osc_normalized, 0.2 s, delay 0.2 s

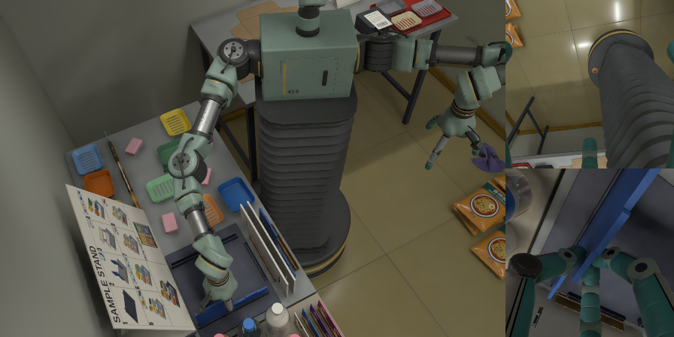R 652 -276 102, 6 2 -100, -89 -44 -6, 2, tips 0 -12 146, 5 5 146, -5 4 146. L 344 360 378, 0 0 -100, 72 -70 -1, 142, tips 0 82 147, 71 -41 147, -71 -41 147. Base. Camera 1125 -155 1419, -58 -2 -82, 3 100 -4

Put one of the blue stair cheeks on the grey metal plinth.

[0.000, 0.000, 0.000, 0.000, 0.000, 0.000, 0.85, 0.000, -0.022, -0.004, 0.016, 0.010, -0.004, -0.016, 0.013, -0.004, 0.000, 0.000, 0.000, 0.000, 0.000, 0.000, -1.00, 0.000, 0.000, 0.000, 0.000, 0.000, 0.000, 0.000, 0.000, 0.000, 0.000, 0.000, 0.000]
